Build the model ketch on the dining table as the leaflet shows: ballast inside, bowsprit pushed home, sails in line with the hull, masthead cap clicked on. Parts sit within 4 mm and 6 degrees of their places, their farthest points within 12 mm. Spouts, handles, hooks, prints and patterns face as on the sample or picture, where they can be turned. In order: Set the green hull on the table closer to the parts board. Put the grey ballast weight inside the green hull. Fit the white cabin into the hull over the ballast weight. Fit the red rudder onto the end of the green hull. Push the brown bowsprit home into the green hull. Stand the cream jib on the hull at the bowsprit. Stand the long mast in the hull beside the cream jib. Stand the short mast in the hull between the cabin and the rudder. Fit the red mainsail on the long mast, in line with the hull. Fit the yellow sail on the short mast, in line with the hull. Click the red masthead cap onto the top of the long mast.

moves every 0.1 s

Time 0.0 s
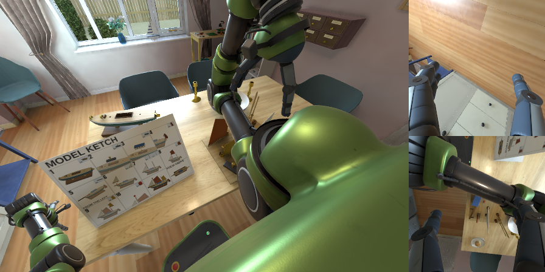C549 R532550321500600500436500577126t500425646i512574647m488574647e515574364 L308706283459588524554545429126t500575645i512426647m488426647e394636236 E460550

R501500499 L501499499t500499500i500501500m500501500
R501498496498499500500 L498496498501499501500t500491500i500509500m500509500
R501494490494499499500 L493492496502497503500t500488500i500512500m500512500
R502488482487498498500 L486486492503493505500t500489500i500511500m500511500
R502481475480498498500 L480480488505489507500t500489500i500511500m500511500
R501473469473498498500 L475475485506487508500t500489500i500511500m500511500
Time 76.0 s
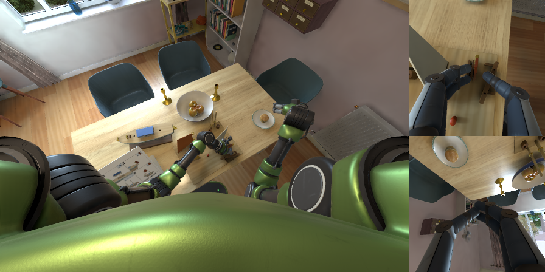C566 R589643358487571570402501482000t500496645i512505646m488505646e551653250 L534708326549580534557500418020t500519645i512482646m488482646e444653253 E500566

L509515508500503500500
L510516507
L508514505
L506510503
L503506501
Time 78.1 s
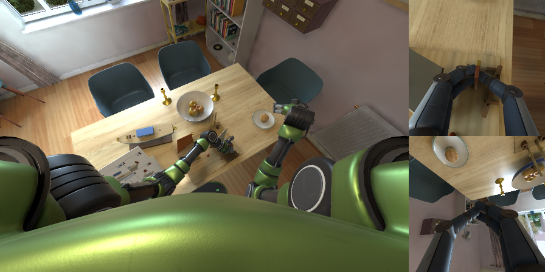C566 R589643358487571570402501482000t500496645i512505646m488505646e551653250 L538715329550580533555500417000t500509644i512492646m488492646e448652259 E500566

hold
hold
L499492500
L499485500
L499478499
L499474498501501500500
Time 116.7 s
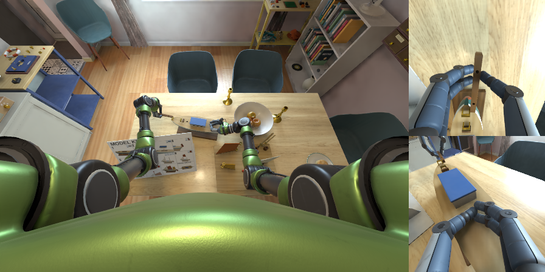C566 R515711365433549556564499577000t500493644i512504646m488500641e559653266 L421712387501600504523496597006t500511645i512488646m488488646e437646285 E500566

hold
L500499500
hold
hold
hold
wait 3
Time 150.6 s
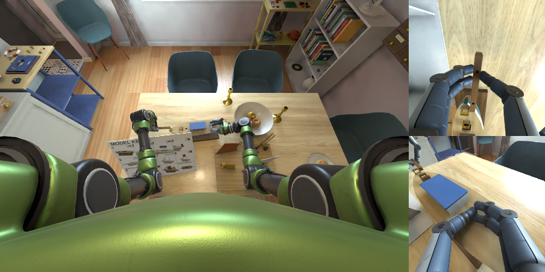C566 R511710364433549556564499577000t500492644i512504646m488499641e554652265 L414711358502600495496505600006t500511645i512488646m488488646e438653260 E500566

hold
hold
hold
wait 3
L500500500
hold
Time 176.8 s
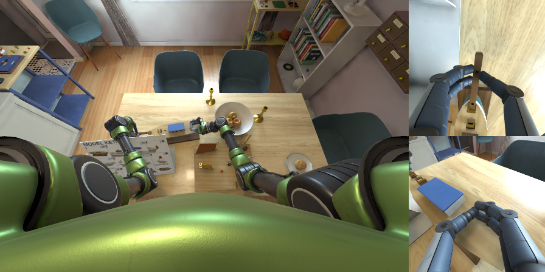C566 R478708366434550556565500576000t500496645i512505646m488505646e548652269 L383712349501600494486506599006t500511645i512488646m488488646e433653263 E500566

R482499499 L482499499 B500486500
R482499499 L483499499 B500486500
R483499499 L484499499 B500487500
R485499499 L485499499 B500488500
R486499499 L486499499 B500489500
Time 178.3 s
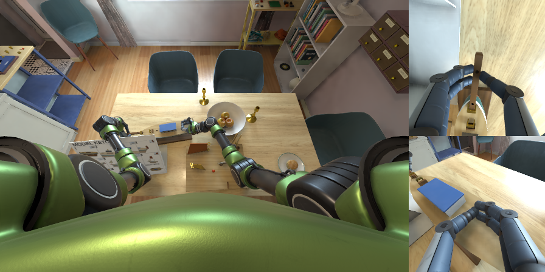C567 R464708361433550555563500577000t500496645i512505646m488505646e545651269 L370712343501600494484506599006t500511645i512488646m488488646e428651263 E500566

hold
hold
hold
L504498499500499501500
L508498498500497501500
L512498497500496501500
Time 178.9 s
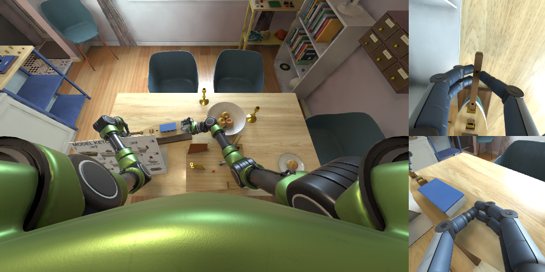C567 R464708361433550555563500577000t500496645i512505646m488505646e545651269 L370712343500600494483506598006t500511645i512488646m488488646e429651263 E500566

L516499497499496501500
L518499499
L519499500500498500500
L519499501
L518500501
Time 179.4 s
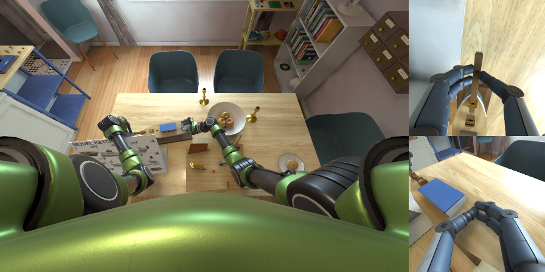C567 R465708361433550555563500577000t500496645i512505646m488505646e546651269 L376712343499600493479506598006t500511645i512488646m488488646e433652261 E500566

L516500501
L514500501
L510499501
hold
hold
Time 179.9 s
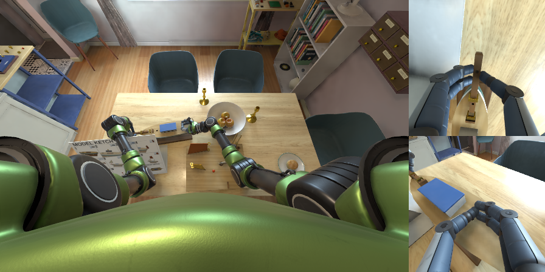C567 R465708361433550555563500577000t500496645i512505646m488505646e546651269 L380712344499600493479506598006t500511645i512488646m488488646e434653260 E500566

hold
hold
L508500500t500472484
L511500500
L515499501
L516499501
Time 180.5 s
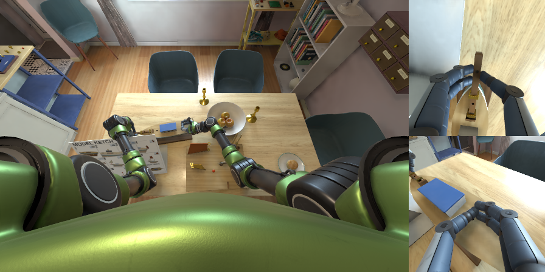C567 R465708361433550555563500577000t500496645i512505646m488505646e546651269 L382712344499600493479506598006t500511645i512488646m488488646e435653259 E500566

L517500501
L516500501
L515499501
L514499501
hold
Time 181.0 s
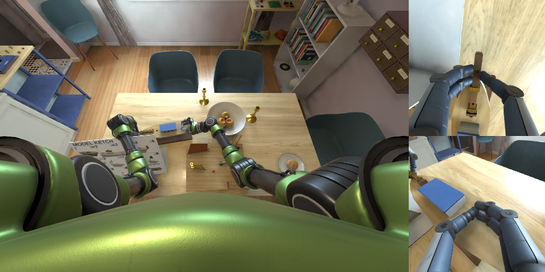C567 R464708361433550555563500577000t500496645i512505646m488505646e546651269 L386712345499600493479506598006t500511645i512488646m488488646e437653258 E500566

hold
hold
hold
hold
hold
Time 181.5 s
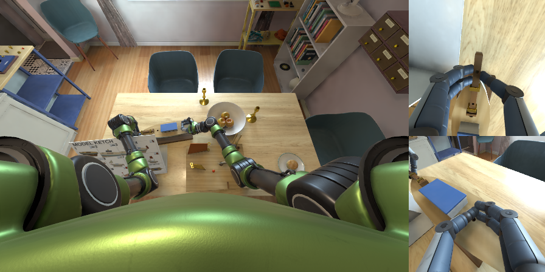C567 R464708361433550555563500577000t500496645i512505646m488505646e546651269 L387712345500600494479506598006t500511645i512488646m488488646e437653258 E500566

hold
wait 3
Lt500478489i500521489m500521489
Lt500492497i500508497m500508497
Lt500501500i500499500m500499500
Lt500502500i500498500m500498500
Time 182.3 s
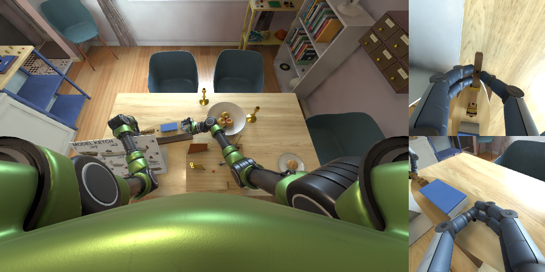C567 R464708361433550555563500577000t500496645i512505646m488505646e546651269 L387712345500600493479506598009t500513645i512487646m488487646e437653258 E500566

Lt500503500i500497500m500497500
L500500499t500503500i500496500m500496500
Lt500507500i500494500m500494500
L500499499m500496500
hold
hold
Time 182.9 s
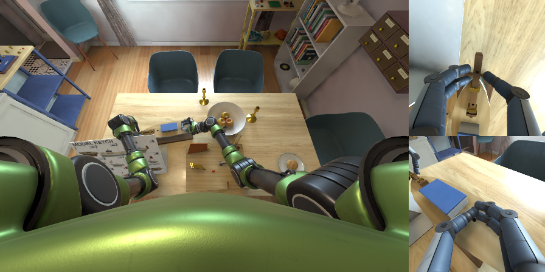C567 R464708361433550555563500577000t500496645i512505646m488505646e545651269 L387712345500600493479506598023t500521645i512480646m488481646e437653258 E500566

hold
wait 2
R501491499 L501493499
R501483499t500501499 L501487500
R501473499t500497500i500502500m500502500 L501479500
R502469498501499500500t500490500i500508500m500508500 L501474501
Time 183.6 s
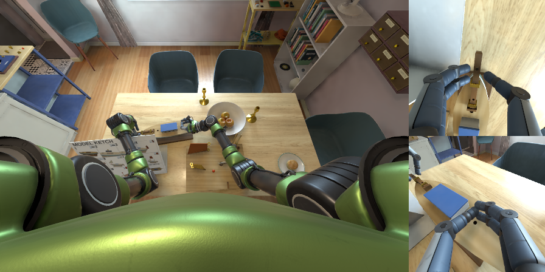C567 R464702361433550555563500577000t500494645i512505646m488505646e546651268 L387708345500600493479506598023t500521645i512480646m488481646e437653258 E500566

R504471495506495497500t500486501i500512500m500512500 L499470504501500501500
R507476491511489494500t500488501i500511501 L496468507503500503500
R511482487516484491500 L494470510505501504500
R514488485519481489500m500504500 L493473510506501504500
R516492482521478488500 L494478509505501504500
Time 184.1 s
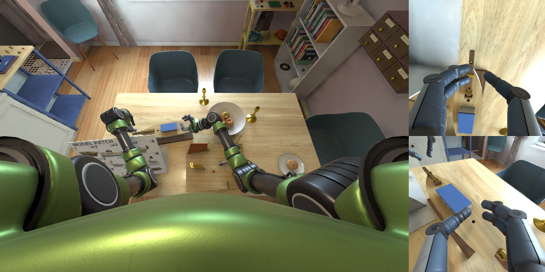C567 R468694357429548551547479585018t500481646i512517647m488517646e548652264 L385697349496600499480501598023t500521645i512480646m488481646e436653259 E500566

R517494482522477488500i500501500 L496483506504500503500
R519495481521476488500
R520496480521476488500 L500495501
R521496480520475488500m500500501
R522496480520475488500
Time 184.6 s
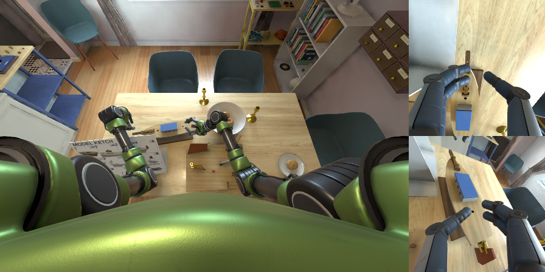C567 R475692349421546540511448584019t500481646i512517647m488518646e550653261 L384693350494600501480498598023t500521645i512480646m488481646e436653260 E500566

R523496480519475488500
R524496479519474489500
R524496479519474489500
R525496479519474489500
R525496479518474488500
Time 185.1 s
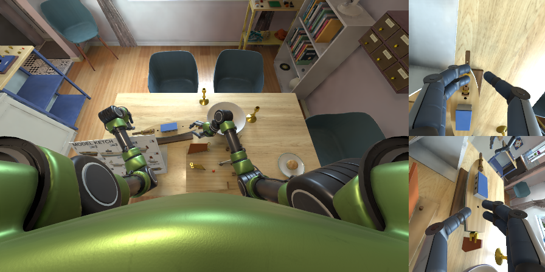C567 R484691341417551523474428564019t500481646i512517647m488518647e552654257 L384693350494600501480498598023t500521645i512480646m488481646e436653260 E500566

R525496479518474488500
R525496479517473487500
R526497479517473487500
R526498478516473487500
R525498478516473487500
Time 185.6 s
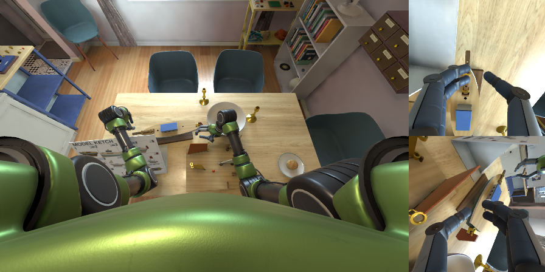C567 R495690332422562506442424529019t500481646i512517647m488518647e554655252 L384693350494600501480498598023t500521645i512480646m488481646e436653260 E500566

R524498477515472487500
R524499477514472487500
R524500478514471487500
R523501477513471487500
R523502478513471486500
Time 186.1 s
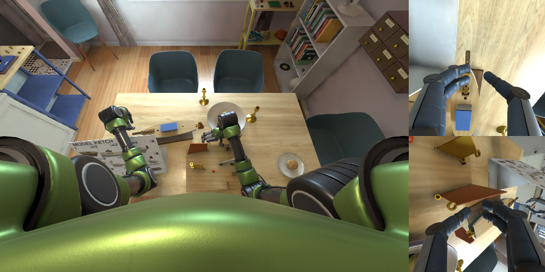C567 R505691323435575491426434487019t500481646i512517647m488518647e556655247 L384693350494600501480498598023t500521645i512480646m488481646e436653260 E500566

R522502478512472486500
R522503478512471486500
R522504478511471486500
R522505478511471485500
R521505478511471485500
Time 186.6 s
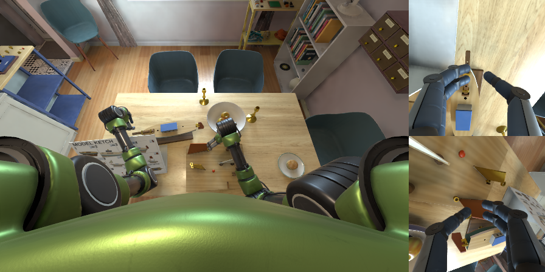C567 R514693314458589482428455447019t500481646i512517647m488518647e559655239 L384693350494600501480498598023t500521645i512480646m488481646e436653260 E500566

R521505479510471485500
R521506480510471485500
R520507480509471485500
R520507481509471485500
R519507481508471485500
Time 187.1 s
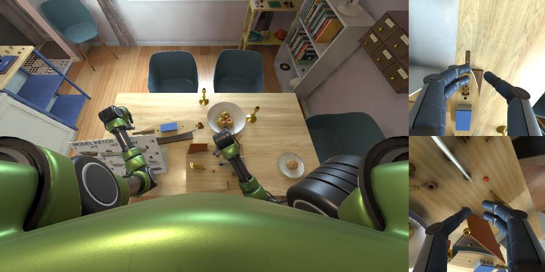C567 R523696306486597483449478417019t500481646i512517647m488518647e565654229 L384693351494600501480498598023t500521645i512480646m488481646e436653260 E500566

R519507482508471484500
R518508483508471484500
R518509484507471484500
R517510485506471485500
R516510486506473486500
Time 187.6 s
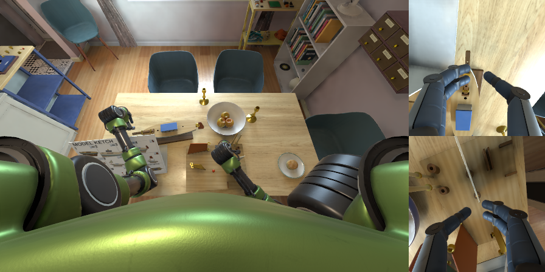C567 R531699300513599493485495401019t500481646i512517647m488518647e575651221 L384693351494600501480498598023t500521645i512480646m488481646e436653260 E500566

R514511489505476488500
R513512491504480490500
R510513494503486493500
R508512495502491495500
R505509497501495498500
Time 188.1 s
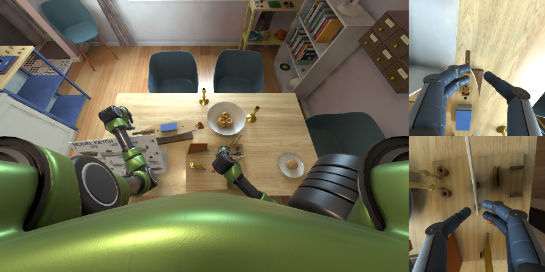C567 R535704298526597502508500400019t500481646i512517647m488518647e582648217 L384693351494600501480498598023t500521645i512480646m488481646e435653260 E500566

hold
hold
hold
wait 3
L499499499
hold
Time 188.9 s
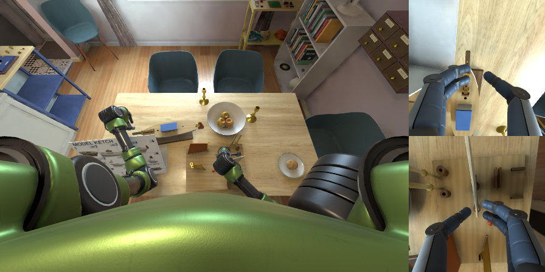C567 R536705298526597502509500400019t500481646i512517647m488518647e583648216 L384693351494600501480498598023t500521645i512480646m488481646e435653260 E500566

hold
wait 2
R501503501500502500500
R501507502500503500500
R503514502500504500500
R504520502
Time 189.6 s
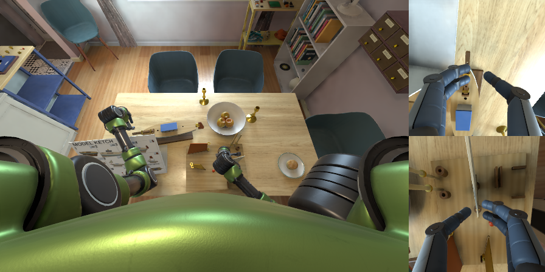C567 R536707298526597502506500400019t500481646i512517647m488518647e582648217 L384693351494600501480498598023t500521645i512480646m488481646e435653260 E500566

R506525501
R507527500
R508525500
R507522499
R505517499
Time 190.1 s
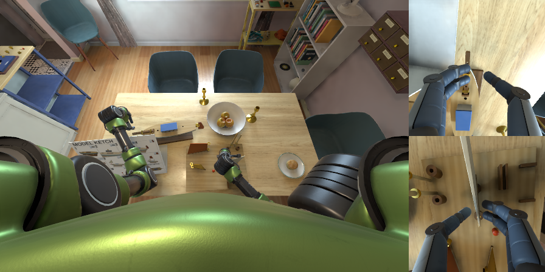C567 R538717299526597501505500400019t500481646i512517647m488518647e580648216 L384693351494600501480498598023t500521645i512480646m488481646e435653260 E500566

R504513499
hold
hold
R501501499
Rt500505500i500495500m500495500
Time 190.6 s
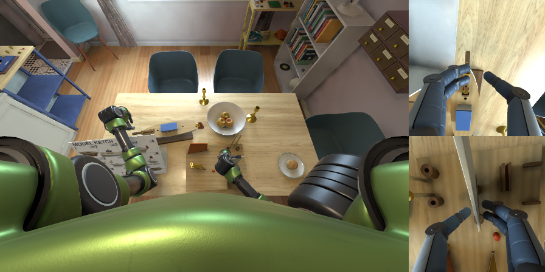C567 R539721299526597501505500400019t500481646i512517647m488518647e580648216 L384693351494600501480498598023t500521645i512480646m488481646e435653260 E500566

Rt500506500i500494500m500494500
Rm500494500
Rt500506500i500494500m500494500
Rt500506500i500494500m500494500
Rt500506500i500494500m500494500
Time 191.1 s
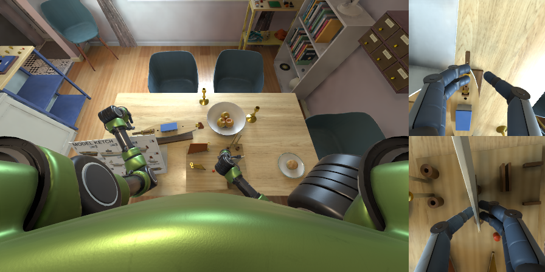C567 R539721299526597501505500400004t500489646i512510647m488510647e580648216 L384693351494600501480498598023t500521645i512480646m488481646e435653260 E500566

Rt500506500i500494500m500494500
Rt500512494i500490495m500490495
Rt500523485i500481489m500481489
Rt500531477i500474484m500474484
Ri500475485m500475485
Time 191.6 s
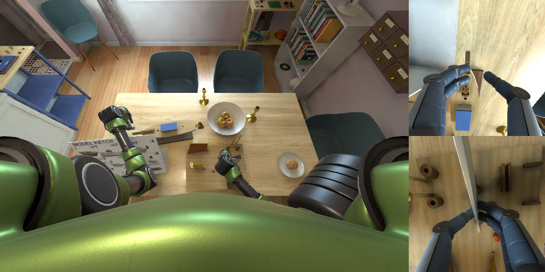C567 R539721299526597501505500400000t500493644i512507646m488507646e580648216 L384693351494600501480498598023t500521645i512480646m488481646e435653260 E500566

Rt500530480
hold
R500496499 L501499497501500499500
R500490499 L502498494501500496500
R500483499 L502492490503501493500
R500477500 L503484486505502488500
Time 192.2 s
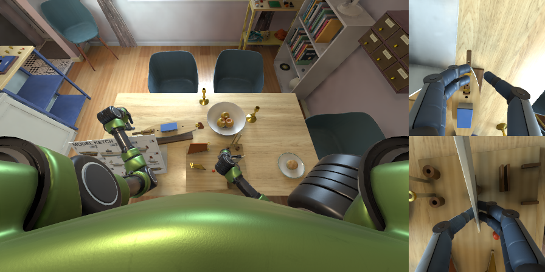C567 R539719299526597501505500400000t500493644i512507646m488507646e580648215 L384693349497600502480497598023t500521645i512480646m488481646e435653259 E500566

R503469501500502500500 L504473484508503485500
R507461502500504500500 L505461483512504483500
R511453503500506500500 L507452482514506483500
R515450504500508500500 L507447480516507483500
R516451503500508499500 L508446478517509483500
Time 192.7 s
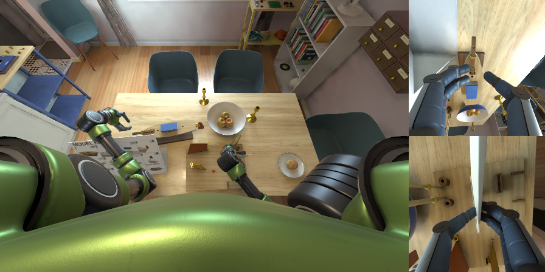C567 R542703300525597500499500400000t500493644i512507646m488507646e579647213 L387678343520596518484485598024t500521645i512480646m488481646e434653256 E500566

R516457502500507499500 L509447475517509484500
R513466501500506499500 L509451470517510484500
R510475499500504500500 L510458464516510484500
R506484499500503500500 L511469457515510483500
L513481450514510481500
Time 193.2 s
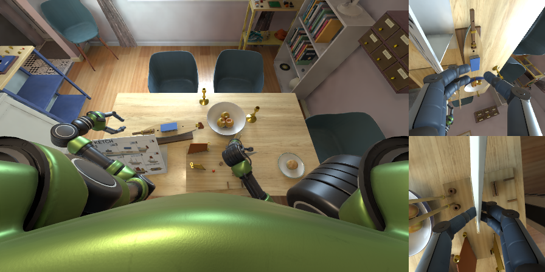C567 R547689301526597498491500400000t500493644i512507646m488507646e577648212 L391659331544583535491465593024t500521645i512480646m488481646e433654251 E500566

R502496499 L515491446513509481500
L516498445513507481500
L515500449512506483500
L513499456512505486500
Rt500529481i500474485m500474485 L511497466510504490500
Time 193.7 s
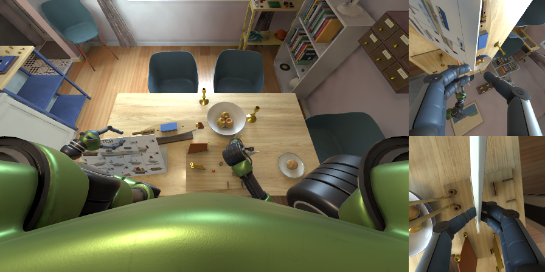C567 R547688301526597498491500400000t500493644i512507646m488507646e576648212 L397656311565562543490450586024t500521645i512480646m488481646e441655245 E500566

L508495476508503494500
L505495485505502497500
hold
L501498497501501499500
hold
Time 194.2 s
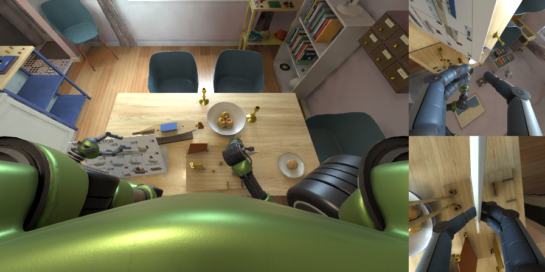C567 R547688301526597498491500400000t500493644i512507646m488507646e576648212 L399654305570555546489444582024t500521645i512480646m488481646e443655243 E500566

hold
L501500499
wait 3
L501500499
hold
hold
B500503500
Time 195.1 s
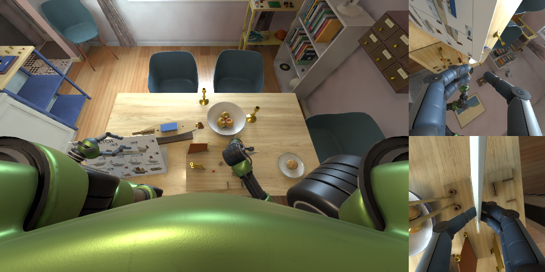C567 R547688301526597498491500400000t500493644i512507646m488507646e576648212 L400655305570555546489445583024t500521645i512480646m488481646e443655243 E500566

B500512500
B501525501
B501538502
Rt500528482 B501548502
B501554502
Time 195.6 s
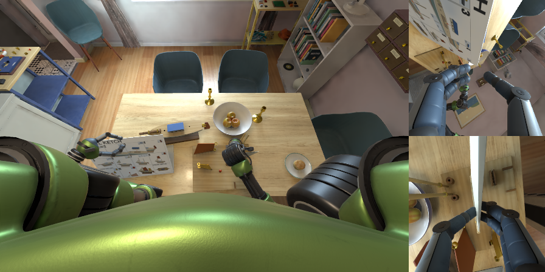C566 R544689304525597498491500400000t500493644i512507646m488507646e572648216 L396654308570555546489445583024t500521645i512480646m488481646e438655247 E500566

B502556502
B502555502
B501550502
B501542502
B501532502
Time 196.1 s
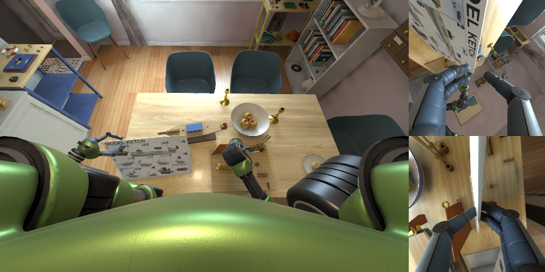C566 R547688305526596497490500401000t500493644i512507646m488507646e575647215 L399654310571555545490445583024t500521645i512480646m488481646e443654248 E500566

B500520501
B500508500
hold
hold
hold
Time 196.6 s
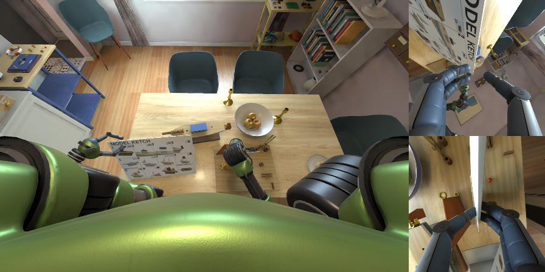C566 R550689303526597497490500401000t500493644i512507646m488507646e577648214 L402655308570555545490445583024t500521645i512480646m488481646e445655246 E500566

hold
hold
hold
hold
hold
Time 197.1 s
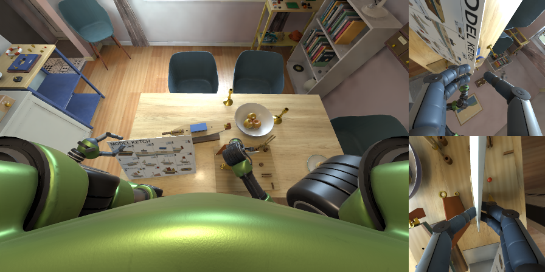C566 R549688303526597497490500400000t500493644i512507646m488507646e577648214 L401655308570555545490445583024t500521645i512480646m488481646e444655246 E500566

R501500500
R496498503500499500500
R489494507501498500500
R482483512502497500500
R476472515503496501500
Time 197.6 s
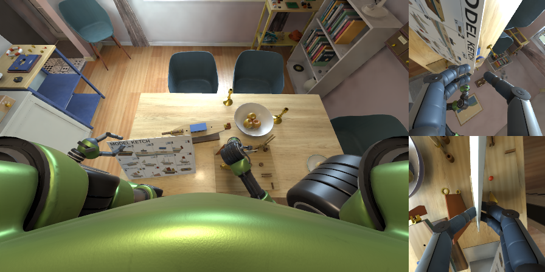C566 R545687305526597499492501400000t500493644i512507646m488507646e576649217 L401655308570555545490445583024t500521645i512480646m488481646e444655246 E500566

R470462520504495501500
R465457524505495501500
R460459530505495501500
R456464535504496501500
R452473539503497501500
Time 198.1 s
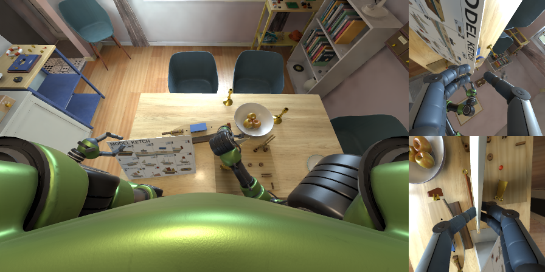C566 R531671316525597507498507400000t500493644i512507646m488507646e567654234 L401655308570555545490445583024t500521645i512480646m488481646e444655246 E500566

R450481541501498502500
R448489542500498502500
R447494541498498502500t500527483i500473484m500473484
R445499540498498501500
R443502538497498501500
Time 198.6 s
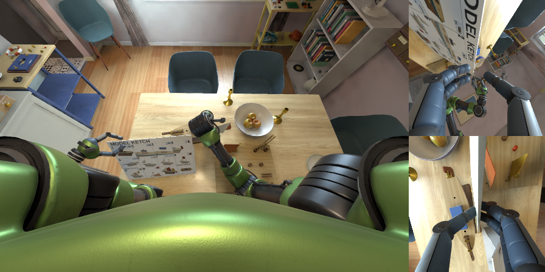C566 R510667333523597506501506400000t500493644i512506646m488507646e548654255 L401655308570555545490445583024t500521645i512480646m488481646e444655246 E500566

R442505535496498500500
R440507531496497500500
R439511526495497500500
R438514522495497500500
R437517516494497499500
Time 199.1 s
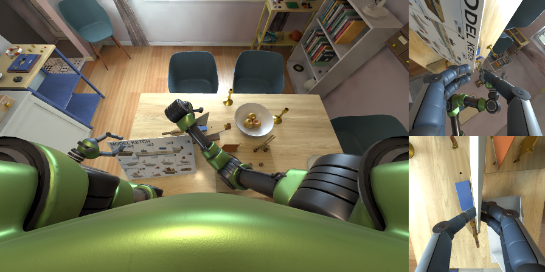C566 R485671346524597500505499400000t500493644i512506646m488506646e530647271 L401655307570555545490445583024t500521645i512480646m488481646e444655246 E500566

R437520512494496499500
R437524506494496499500
R439527502494496499500
R443529498495496499500
R449530495495496499500
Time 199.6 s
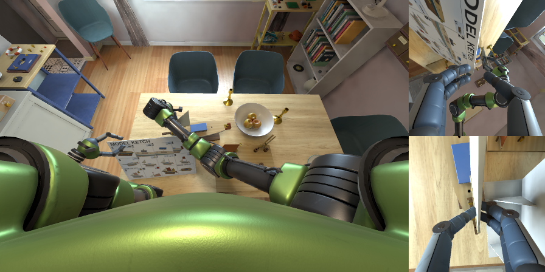C566 R459681349527596493510490401000t500493644i512506646m488506646e513636281 L401655307570555545490445583024t500521645i512480646m488481646e445655246 E500566

R461531494496497500500
R472530494
R485526496499498501500
R493520497
R498512498
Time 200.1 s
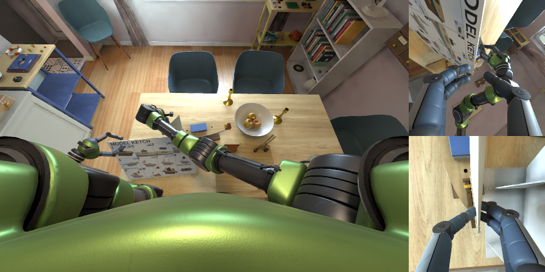C566 R448692347528596490513486402000t500493644i512506646m488506646e504627284 L401655307570555545490445583024t500521645i512480646m488481646e445655246 E500566

hold
hold
hold
hold
hold
L499501506500501499500
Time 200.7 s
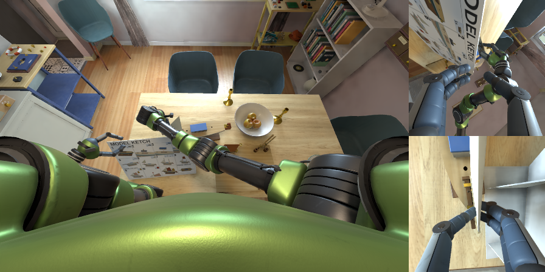C566 R447694347527596490513486402000t500493644i512506646m488506646e504627284 L401655307570555545490445583024t500521645i512480646m488481646e445655246 E500566

L497502514499502497500
L495502527498505496500
L495501539497507495500
L497501550496509494500
L501503557495510493500
